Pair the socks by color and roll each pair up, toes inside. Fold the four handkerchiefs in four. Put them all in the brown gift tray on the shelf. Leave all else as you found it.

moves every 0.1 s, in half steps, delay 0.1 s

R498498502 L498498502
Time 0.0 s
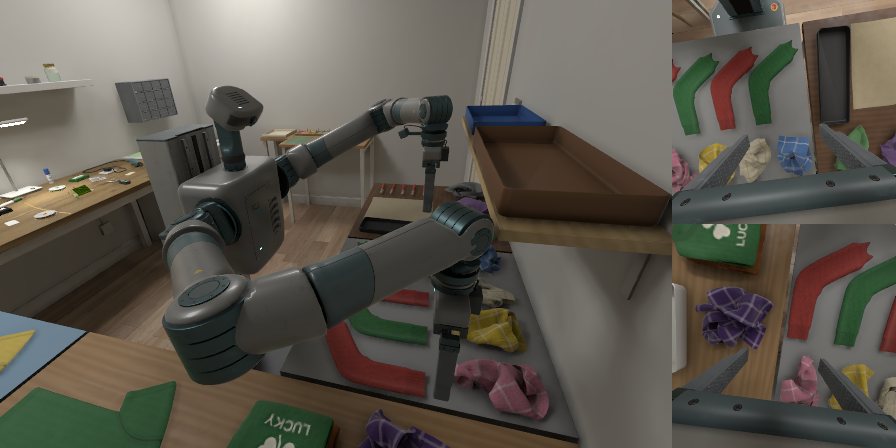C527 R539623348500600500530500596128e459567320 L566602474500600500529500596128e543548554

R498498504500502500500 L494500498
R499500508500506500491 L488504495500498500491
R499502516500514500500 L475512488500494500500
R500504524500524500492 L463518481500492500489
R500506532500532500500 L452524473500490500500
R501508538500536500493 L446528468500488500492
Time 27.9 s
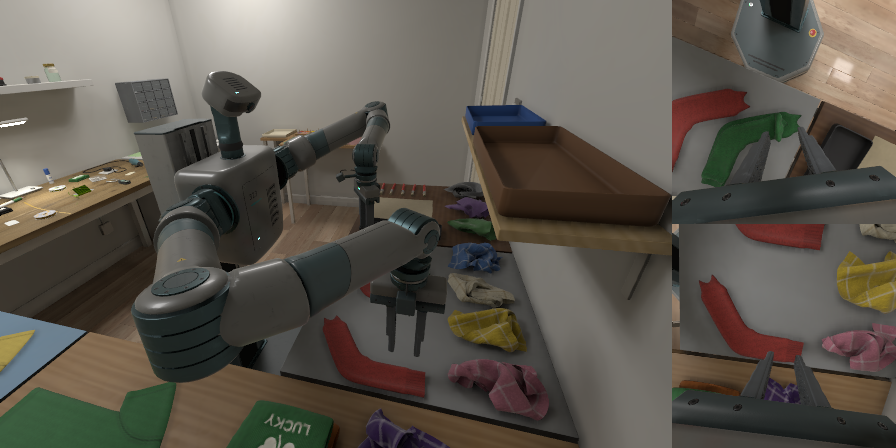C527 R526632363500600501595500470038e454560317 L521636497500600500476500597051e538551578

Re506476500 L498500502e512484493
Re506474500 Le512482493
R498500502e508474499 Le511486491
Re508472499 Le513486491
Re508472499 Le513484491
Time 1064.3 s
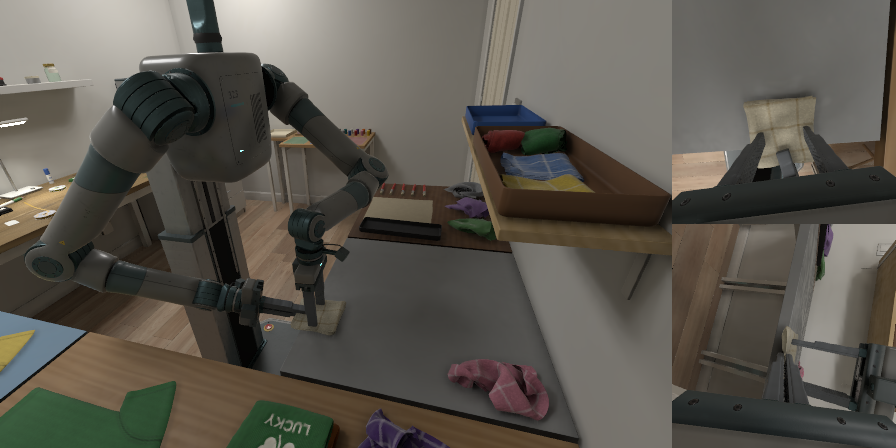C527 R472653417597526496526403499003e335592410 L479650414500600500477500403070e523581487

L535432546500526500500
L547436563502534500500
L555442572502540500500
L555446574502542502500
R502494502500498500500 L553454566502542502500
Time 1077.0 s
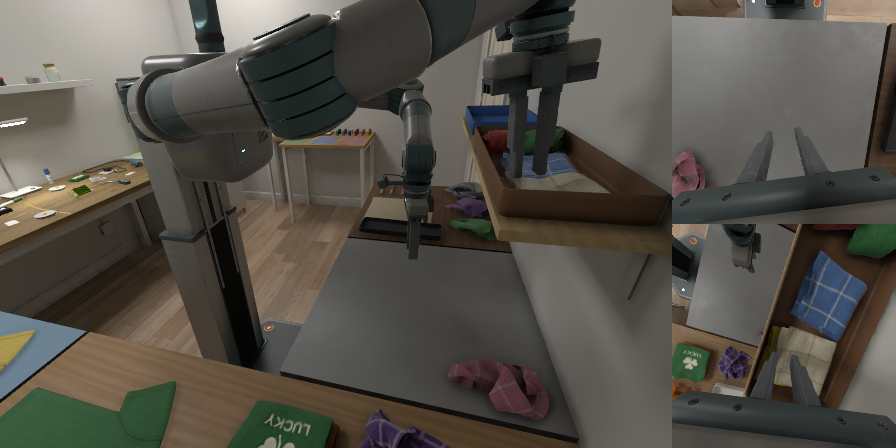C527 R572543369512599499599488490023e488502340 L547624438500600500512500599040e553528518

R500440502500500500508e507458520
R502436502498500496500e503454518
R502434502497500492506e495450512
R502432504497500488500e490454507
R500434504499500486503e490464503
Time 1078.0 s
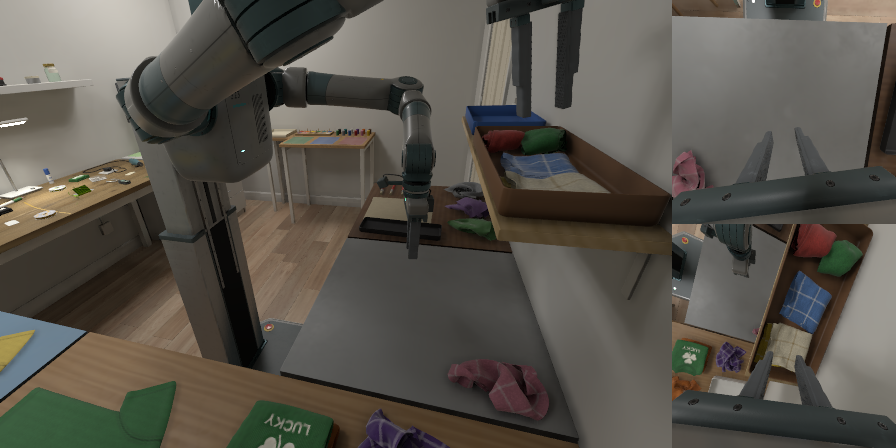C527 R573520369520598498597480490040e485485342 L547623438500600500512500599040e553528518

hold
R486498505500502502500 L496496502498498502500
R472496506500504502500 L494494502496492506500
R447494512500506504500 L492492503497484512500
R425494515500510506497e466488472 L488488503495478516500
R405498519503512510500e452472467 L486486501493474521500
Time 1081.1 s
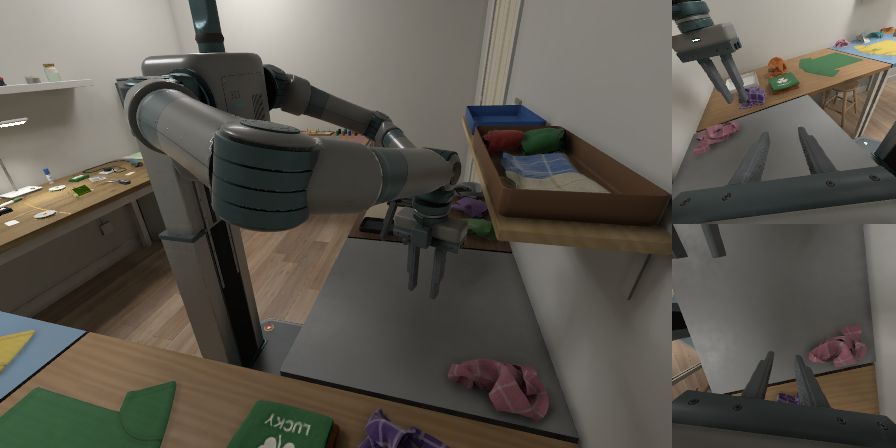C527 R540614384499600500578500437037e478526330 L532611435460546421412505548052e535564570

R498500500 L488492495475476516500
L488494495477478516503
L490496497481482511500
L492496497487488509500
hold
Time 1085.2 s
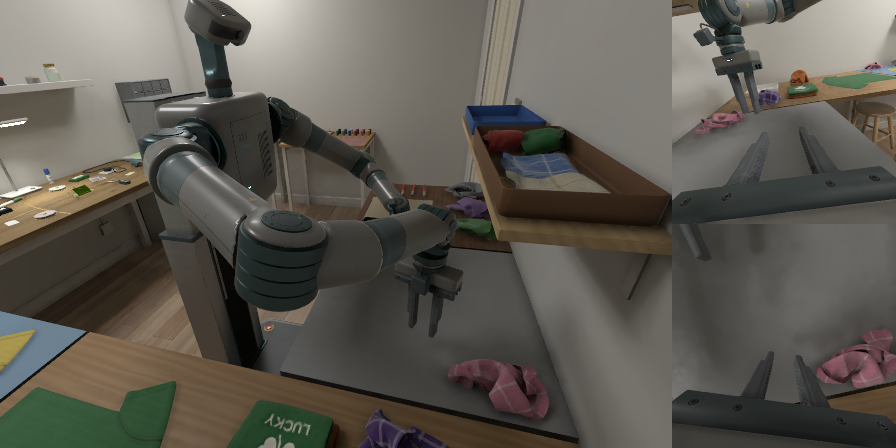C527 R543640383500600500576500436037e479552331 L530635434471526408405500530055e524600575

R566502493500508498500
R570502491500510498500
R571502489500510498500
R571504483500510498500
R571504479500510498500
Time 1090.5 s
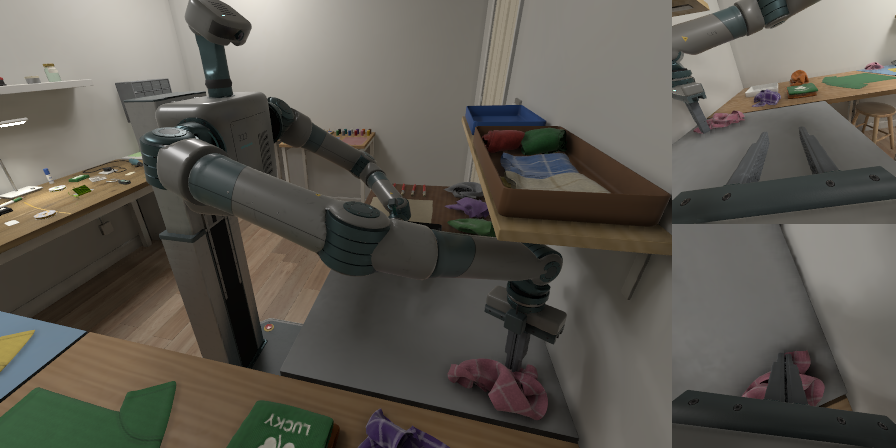C527 R586653365504600495563493422001e502563360 L530635434471526408405501530055e524600575

R498504498
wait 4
R498502500502500500500
hold
R496500500504500502500
R496496504504500504500
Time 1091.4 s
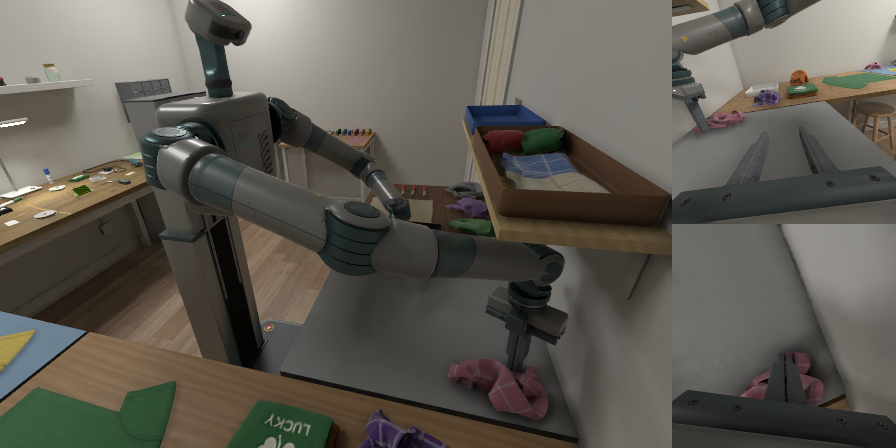C527 R587653365504600496563494422001e502563360 L530635434471526408405500530055e524600575

R495492508506500504500
R493482517506500504500
R490474523506500504500
R486474533
R483480537
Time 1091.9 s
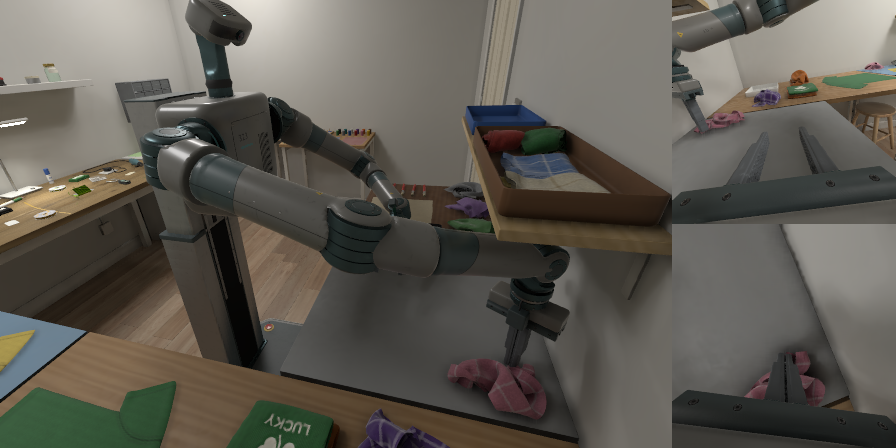C527 R586650368501600500563500422001e502561360 L530635434471526408405500530055e524600575

R481488541
R483490539
R484492533
R488494525
R491496515
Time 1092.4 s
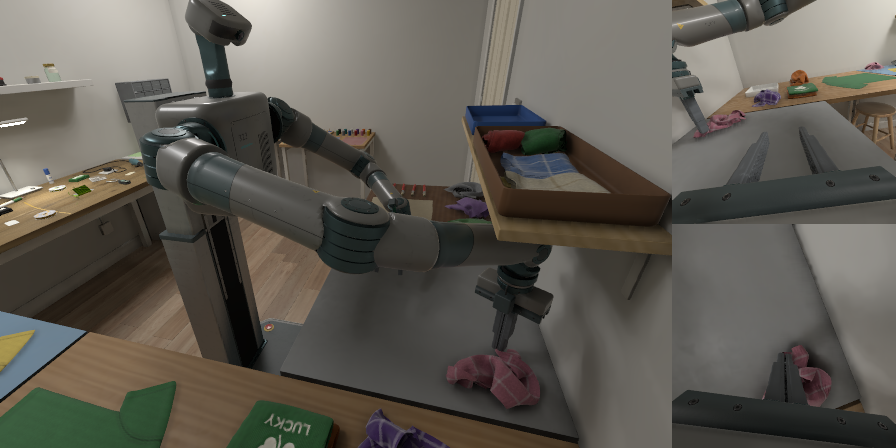C527 R582648376500600500563500422001e501560357 L530635434471526408405500530055e524600575

hold
hold
hold
R490496503
R480494507
R465490513500496500500
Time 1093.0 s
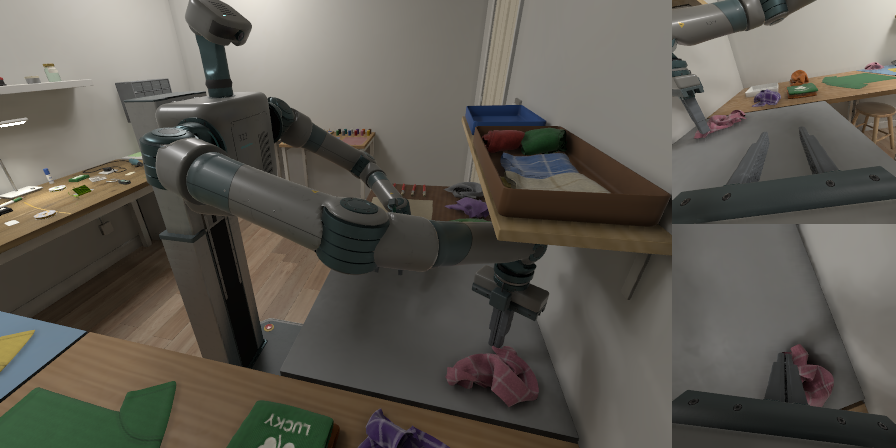C527 R581648377500600500563500422001e500559356 L530635434471526408405500530055e524600575

R453488517
R443486520502494500500
R437484523502494502500
R435484523502492502500
R435486519500492502500
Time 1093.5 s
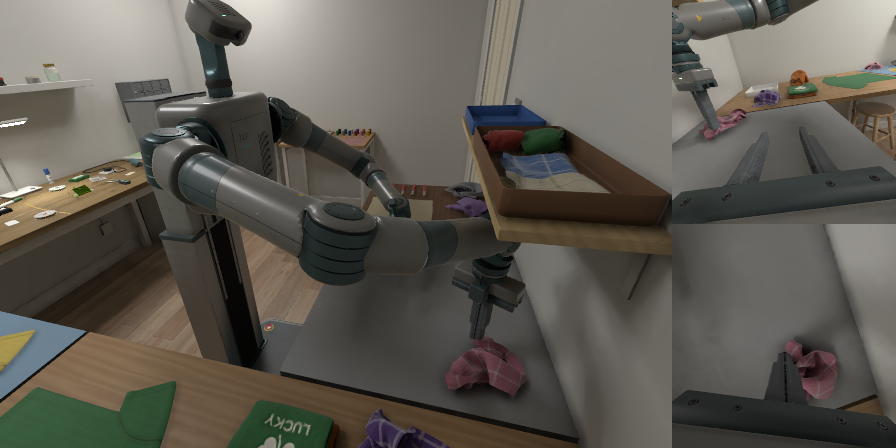C527 R571645381500600500566500425001e495558348 L530635434471526408405500530055e524600575

R435488513500490502500
R432488509500488500500
R432488503500486500500
R430490501500486500500
R432492499500486502500
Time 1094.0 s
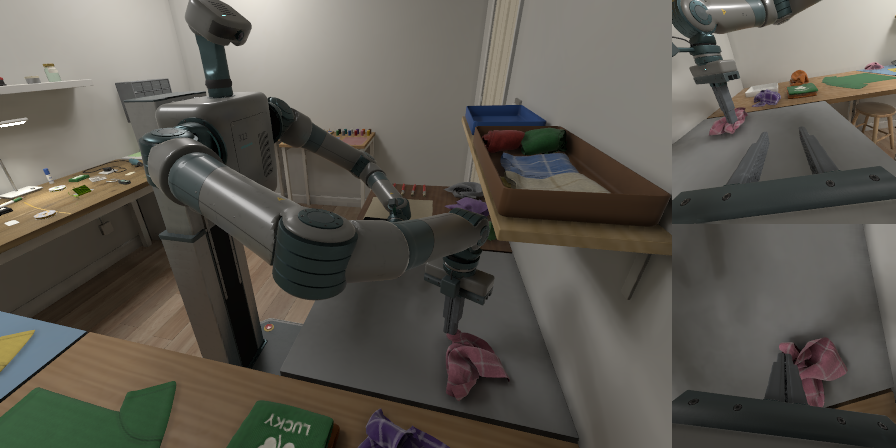C527 R555643384501600500573499432001e485555337 L530635434471526408405500530055e524600575

R430492499502486502500
R432490499502486502500
R432490499500486502500
R432488499500486502500
R432488499500486500500e466486472
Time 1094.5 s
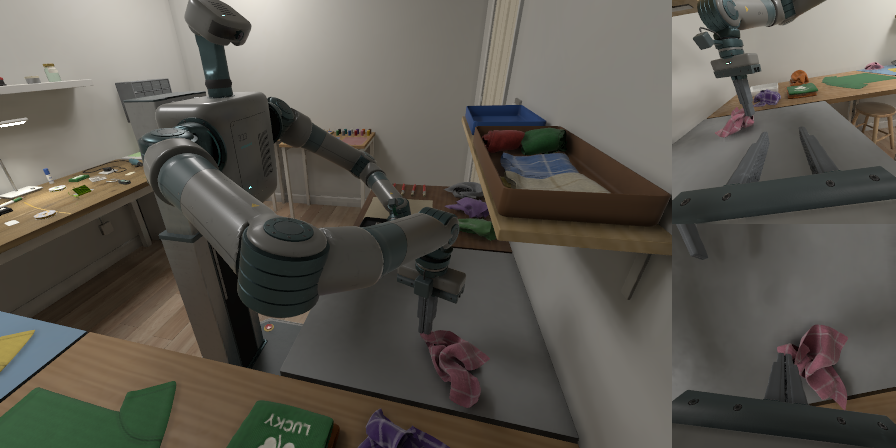C527 R540641383500600500580500440001e477554330 L530635434471526408405500530055e524600575

R432486497500488500500e462488471
R432484497500488500500e462490473
R432484499500488502500e462494475
R434484497500486502500e464490476
R436484497500486502500
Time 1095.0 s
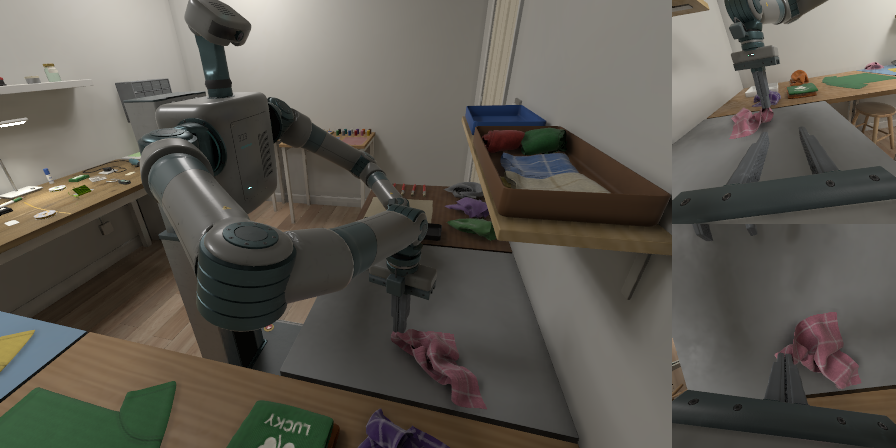C527 R525638382500600500585500448001e467551323 L530635434471526408405501530055e524600575

R440486498500488500500
R450488500500492500500
R464492501500494502500
R480494499
hold
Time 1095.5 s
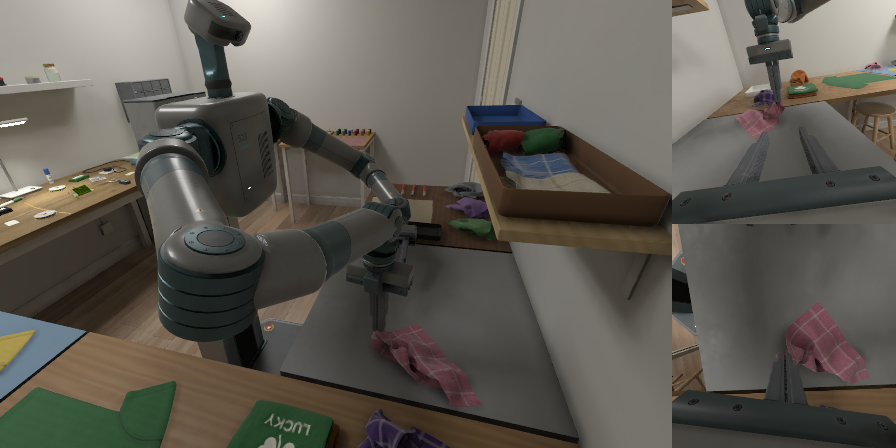C527 R516636382500600500589500454001e461550319 L530635434471526408405500530055e524600575

hold
hold
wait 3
R498494502 L498494500
R498484502e502484500 L498482500e500486498
R498466502e502468500 L498466500e500470498
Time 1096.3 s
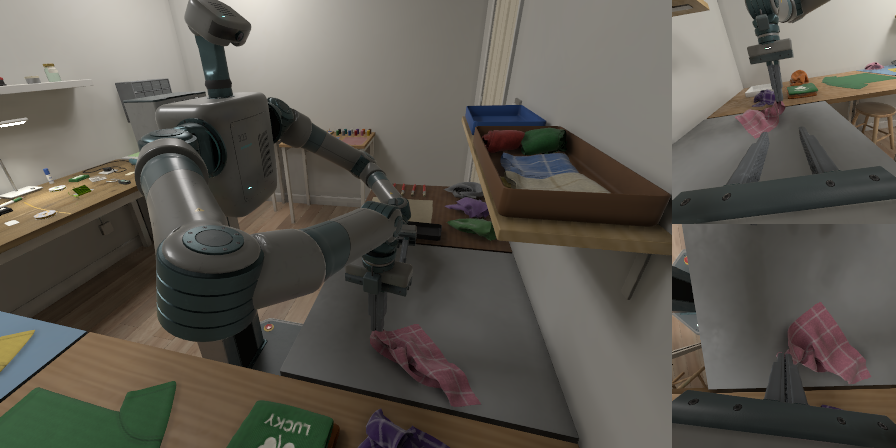C527 R515636382499600500589501454001e461550319 L530635433471526408405500530055e524600575

R498448500e500452500 L500448502e500454500
R498436500e500446500 L498438502e504444500
R498440500e500446500 L498438502e502444500
R498440502e502446500 L498440500e502444498
R498446502e502446502 L500444500e500448498
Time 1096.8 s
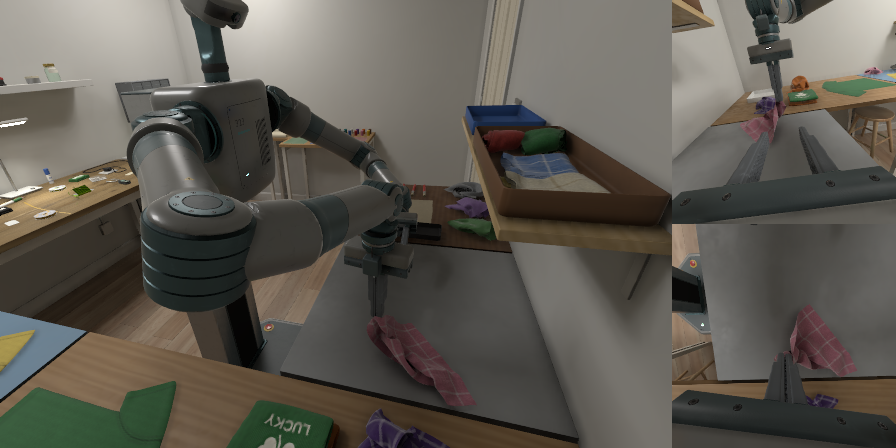C527 R515623382500600500589501454001e461537319 L530622434471526408405501530055e525588576

R500444502e502446500 L500444500e500448498
R498446500e502448500 L498446500e500450498
R498450500e500450500 L498452500e498452496
R498462500e502456502 L498462500e496460494
Le496476496
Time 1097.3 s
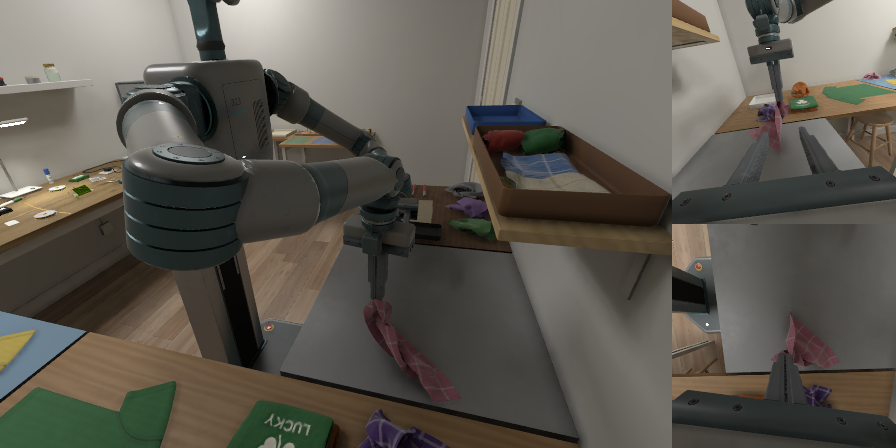C527 R515612382500600500589501454001e461526319 L530611434471526408405500530055e524576575

hold
hold
hold
hold
hold
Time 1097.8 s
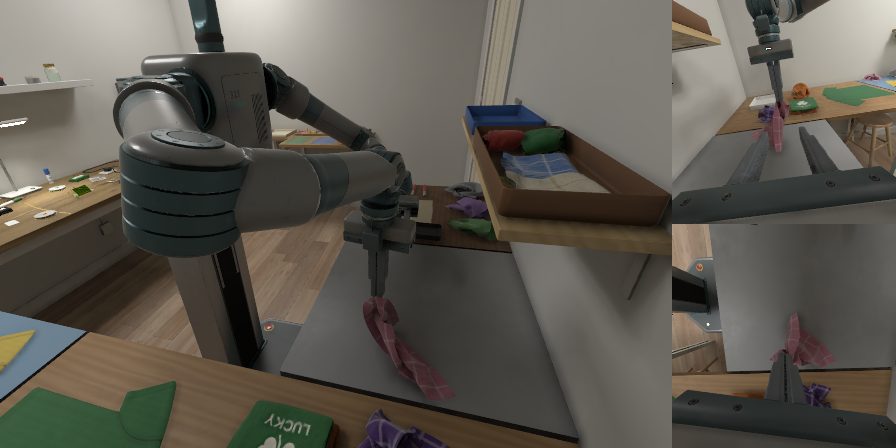C527 R516611382499600500589501454001e461525319 L530610433471526408405500530055e524575575

hold
hold
hold
R498488500
R496478500500498498500
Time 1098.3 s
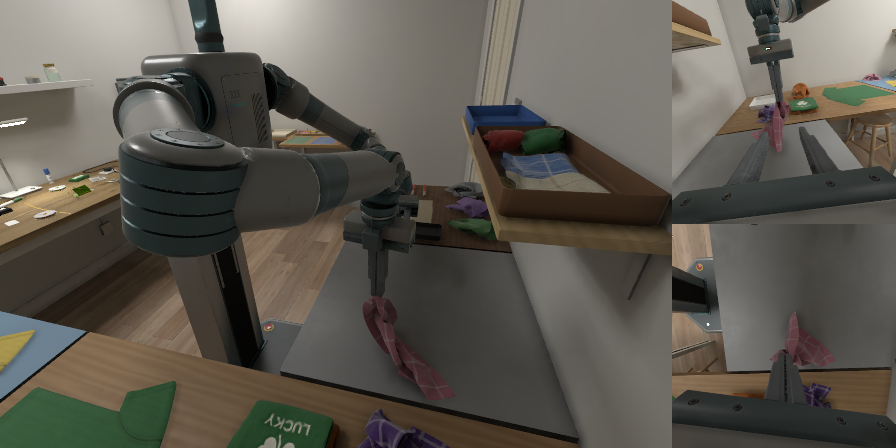C527 R515611382499600500589501454001e461524319 L530610434471526408405500530055e524575575

R496458500
R494444498500496498500
R494432498500496500500
R494428498500494500500
R496424496
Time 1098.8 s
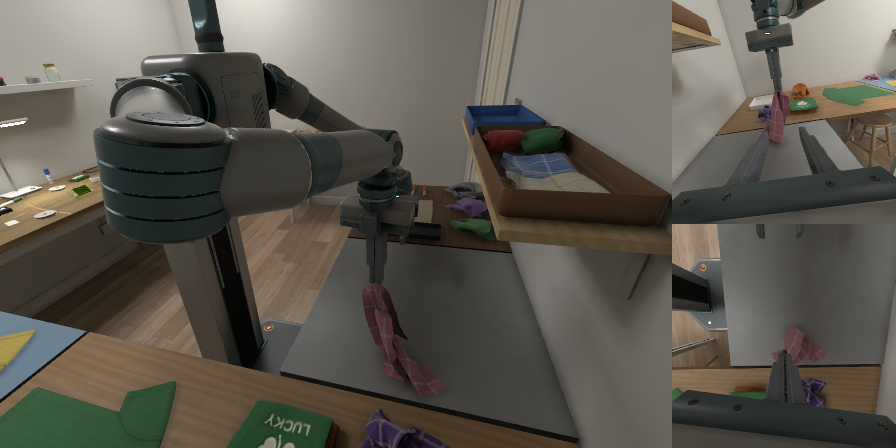C527 R515599381501600500590500456001e459519318 L530610433471526408405500530055e524575575

R494426496500494500500
R494424496e496456500
R494426498500496500500
R496424498500496500500
R496426500500496500500
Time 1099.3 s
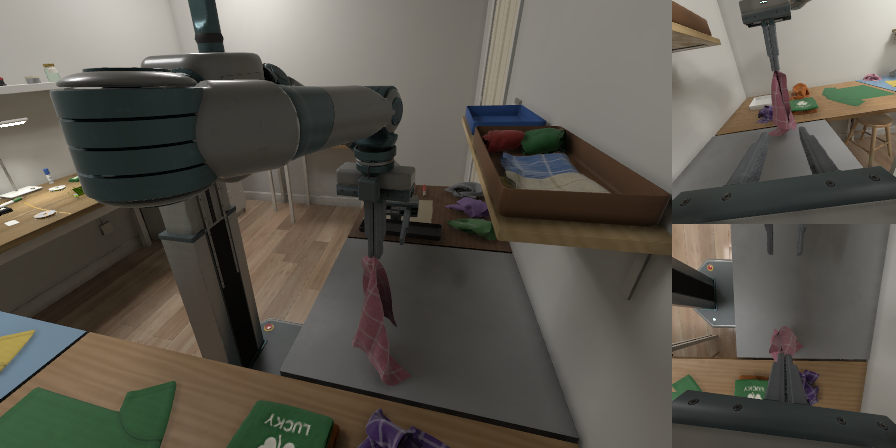C527 R514583380501600500591499459001e457510317 L530610433471526408405500530055e524575575

R496424498
R494426498500496502500
R494428498
R494432500500496500500
R496444500
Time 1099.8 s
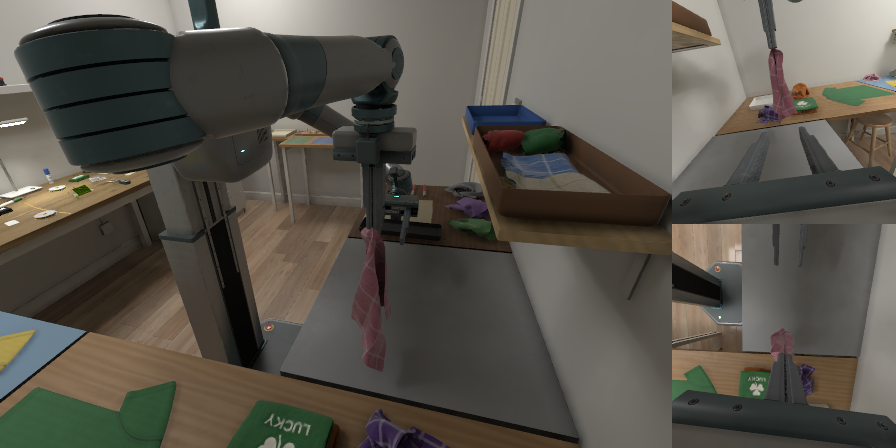C527 R513567380501600501592500462001e455503317 L530610433471526408405500530055e524575575

R496462500
R498480500
hold
R498496500
hold
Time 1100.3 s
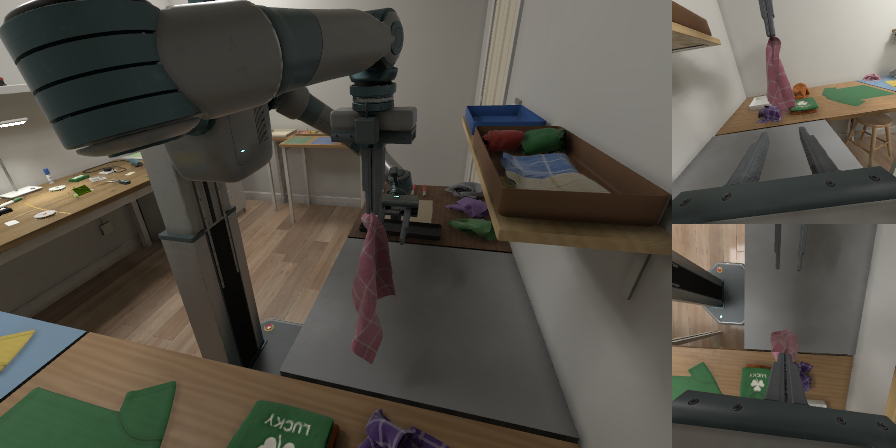C527 R513562380501600501593500462001e455501317 L530610433471526408405500530055e524575575

hold
R498498502
hold
hold
hold
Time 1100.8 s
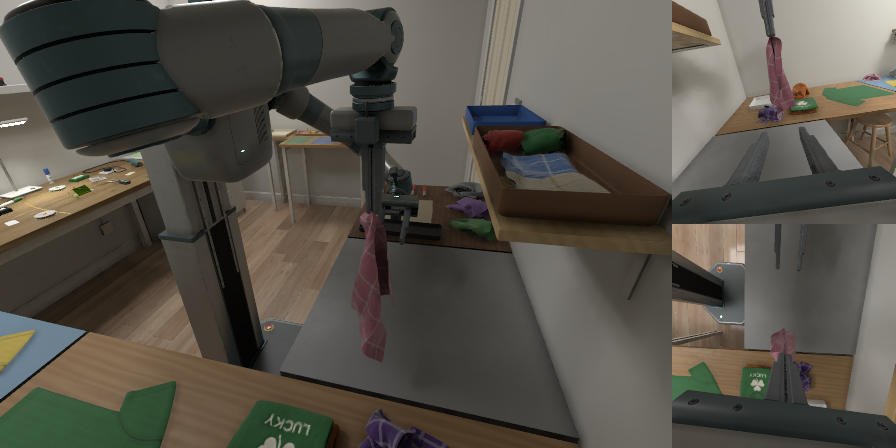C527 R513562380501600501593500462001e455501317 L530610433471526408405500530055e524575575

hold
hold
hold
hold
hold
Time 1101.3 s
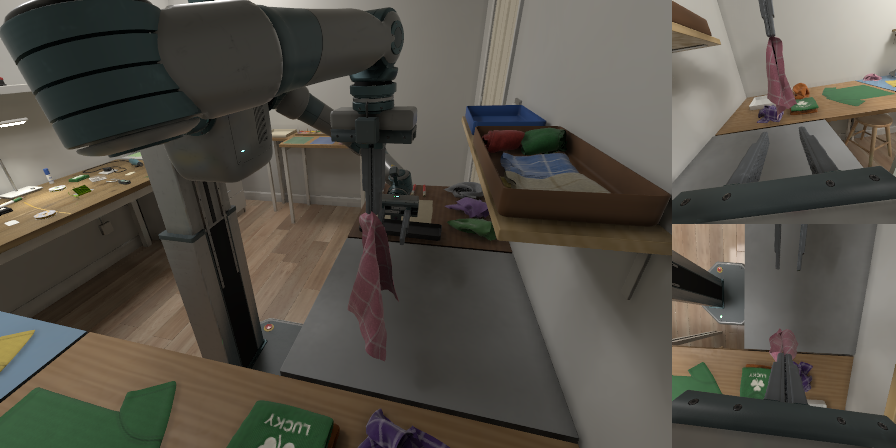C527 R513562380501600501593500462001e455501317 L530610433471526408405500530055e524575575

hold
hold
hold
hold
hold
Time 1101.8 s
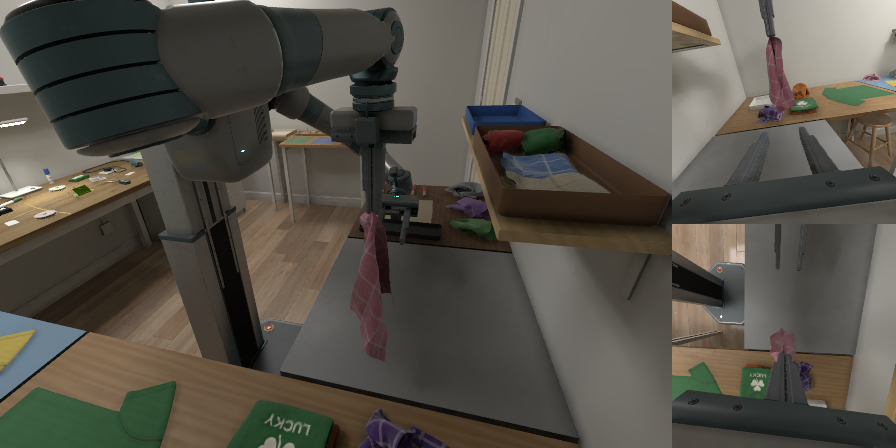C527 R513562380501600501593500462001e455501317 L530610433471526408405500530055e524575575

hold
hold
hold
hold
hold
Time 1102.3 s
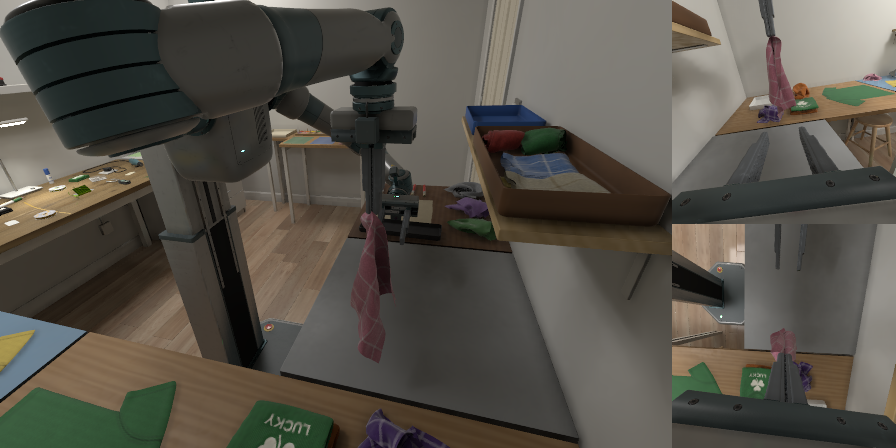C527 R513562380501600501593500462001e455501317 L530610433471526408405500530055e524575575

hold
R498498500498496500500 L496498498500498502500
R498498500498492500500 L494498494500498504497
R498498502500486500500 L489498487500500506500
R498498502500482500500e502494502 L486500479501500508500
R498498502500478500500 L486500473503500510500
R498498500500474500500 L484502471503500512500
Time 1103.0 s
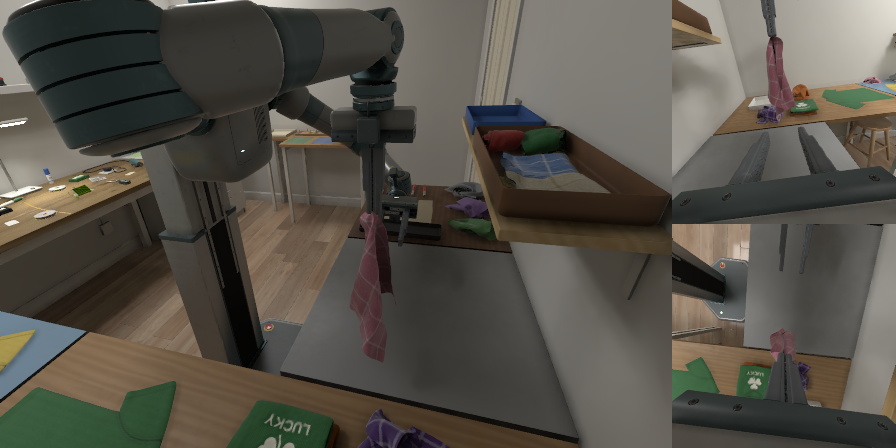C527 R513562380501600500596500471001e455500317 L528610431470525408405496530052e525576572

R498498502500472500500 L484500471503500514500
R498500500500472500500 L482502471503498514497
R498498502500474500500 L482500471503498514500
R498498502500474500500 L482500471503500512500
R498498502500474500500 L484500471503500512500
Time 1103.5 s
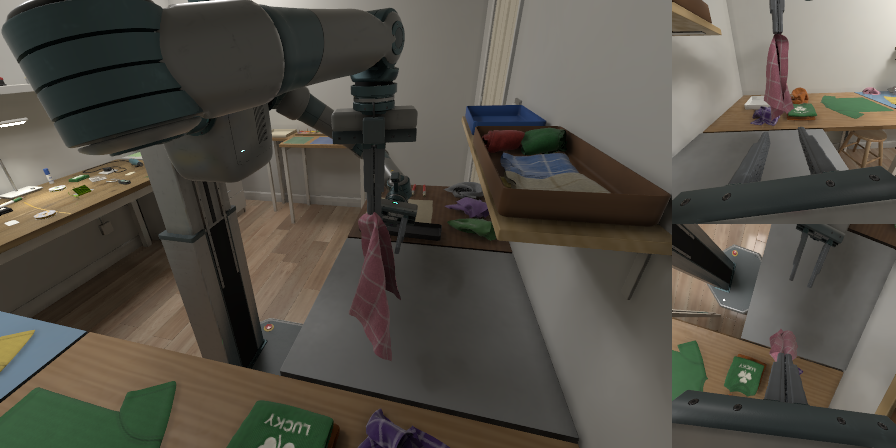C527 R513562380500600500600500491001e456501317 L525611424468524408405486529052e527577566

R498498500498472500500 L484500471503500512494
R498498500498472500500 L482500471501498512500
R498498502500472500500 L482500471501498512500
R498500502500474500500 L482500471501500514500
R498498502500474500500 L484500471503500514497
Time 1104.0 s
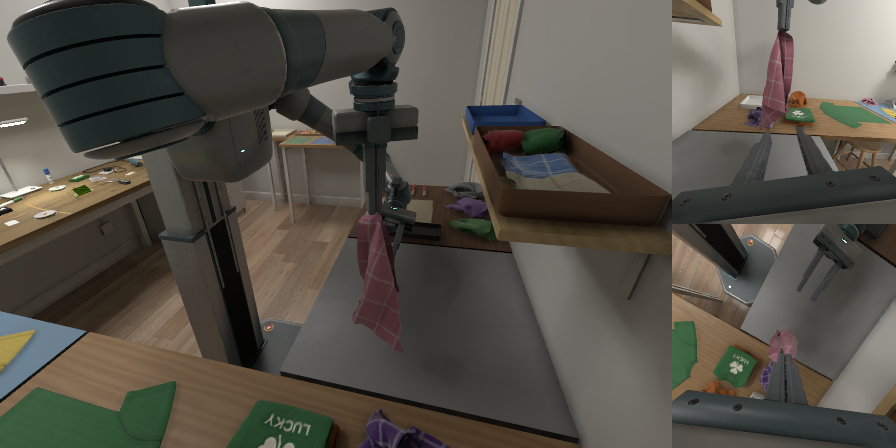C527 R513562380500600500599500510001e456501317 L522611418467522408407477528046e528579562

R498498502500474500500 L484500471503500514500
R498498502500472500500 L484500471503498512500
R498498502500472500500 L484502471503498512500
R498498502498474500500 L482502471503500512497
R498498502498474500500 L482500473503500512500
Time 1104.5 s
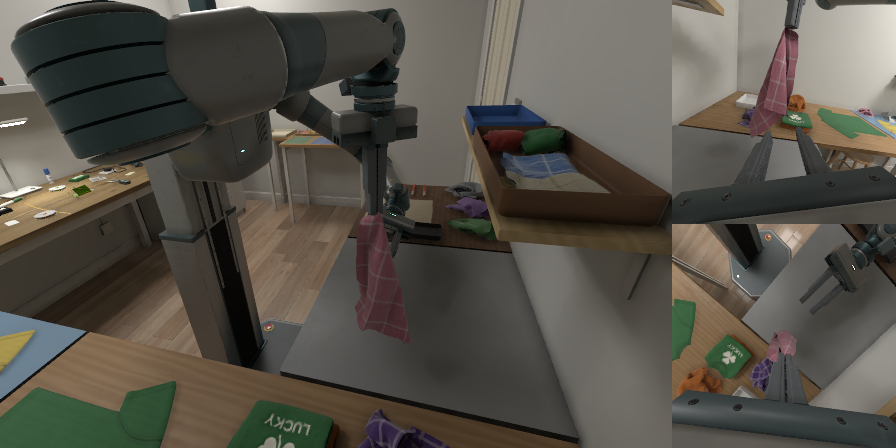C527 R513562380500600500595500533001e456502317 L518612410465520409410466527040e529581554

R498500502498476502500e506494504 L484500475503500512500
R498498502500482502500 L489498481
R498498502500488500500 L491500487500500506500
hold
hold
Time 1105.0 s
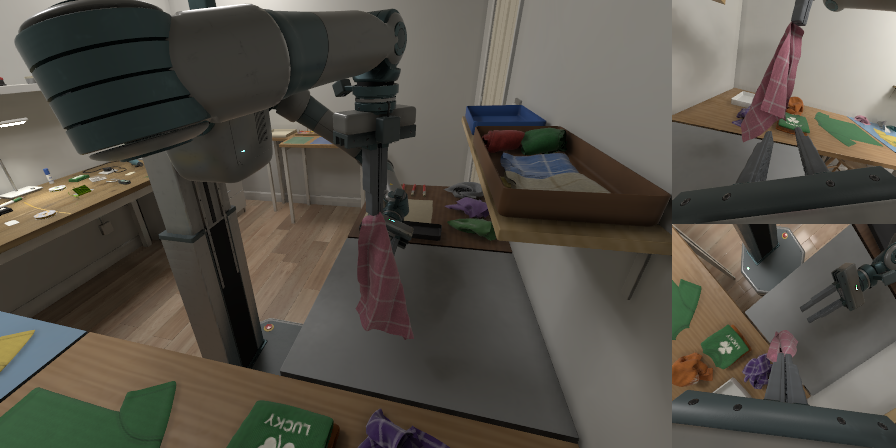C527 R513562380499600500589501545001e457502318 L516612406463519409412460527040e530582550

hold
hold
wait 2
R500498504 L500498504
R500498504500498500500
hold
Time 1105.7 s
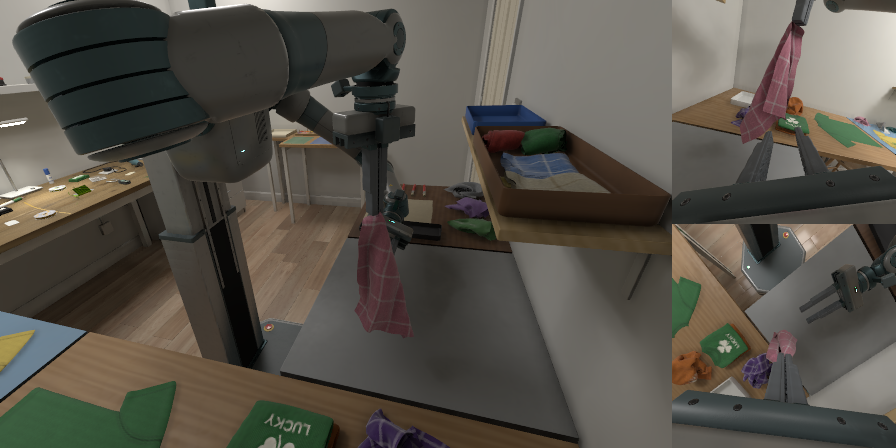C527 R514562380500600500589500546001e457502318 L516612405463519409413459527040e530582550

hold
hold
hold
hold
hold
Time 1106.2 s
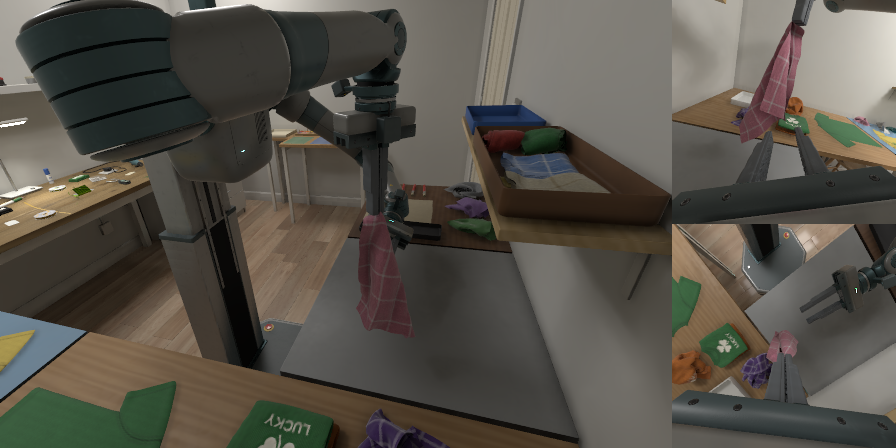C527 R514562380500600500588500547001e457502318 L516612405463519409413459527040e530582550

hold
hold
hold
hold
hold
R496498502500498500500 L500496502
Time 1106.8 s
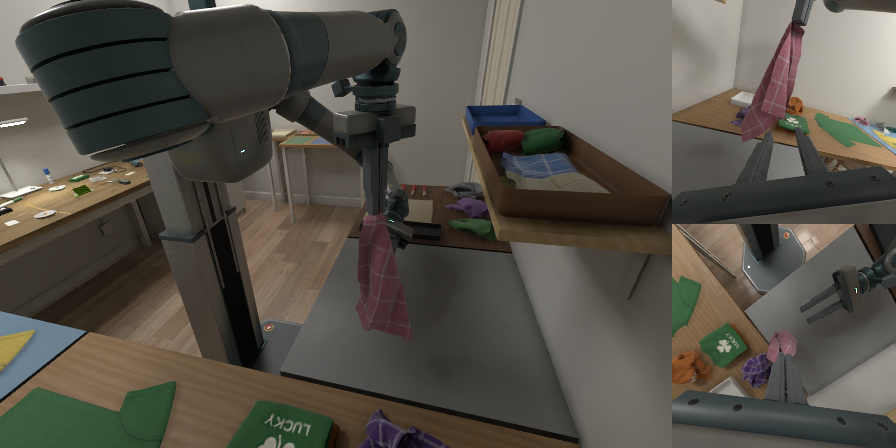C527 R514562380500600500588500547001e457502318 L516612405463519409413459527040e530582550

R496498502500496500500 L500496502498502498500
R494498504500490500500 L504494504496504494500
R494498504500486500500 L506492506495506490500
R492498505500482500500 L508490505493508488500
R492498505500478500500 L508490505493510488500
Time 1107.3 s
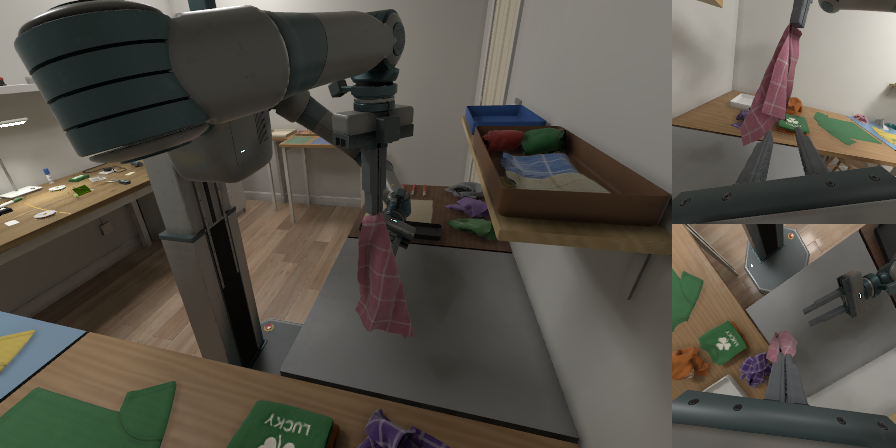C527 R513562380500600500584500554001e456502318 L517611406461518410412464531040e529583549

R492498505500476500500 L508490505491512489500
R492496505500476500500 L511488507493512486500
R492498505500478500500 L511488507493510486500
R492498505500478500500 L512488505493510486500
R492498503500478500500 L510490505491510489500
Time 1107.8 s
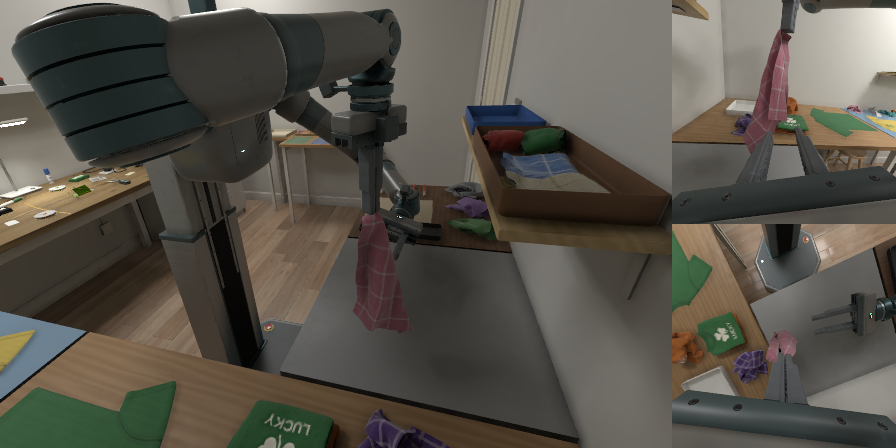C527 R512562381500600500574500568001e456503317 L520609407455517412412475540040e529583548

R492498503500478500500 L510488505491510489500
R492498503500478500500 L510490505493510486500
R492498505500478500500 L510488505493510486500
R492498505500476500500 L510488505493512486500
R492498505500476500500 L511490507491512489500
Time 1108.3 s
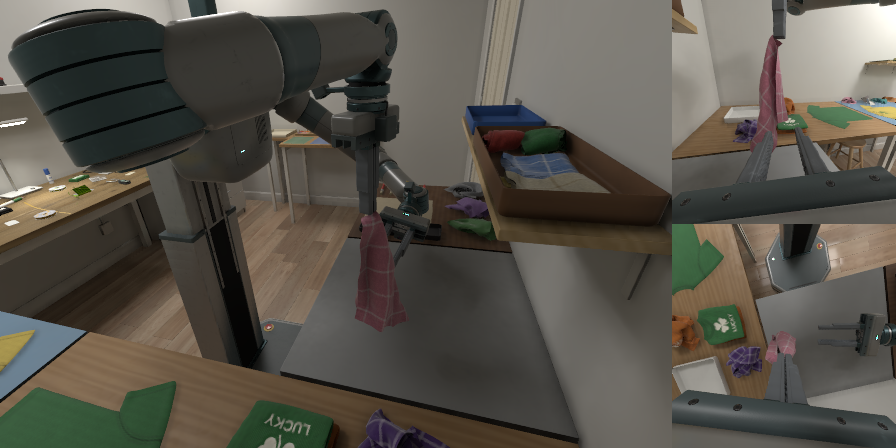C527 R510562381500600500561500579001e455504317 L523607408450517415413486548040e530583545

R492498505500478500500 L511490507491512489500
R492498505500478500500 L511490507493510488500
R492498505500480500500 L508490505493510486500
R492498505500480500500 L506490506493508488500
R494498502500486500500 L504492504495506490500
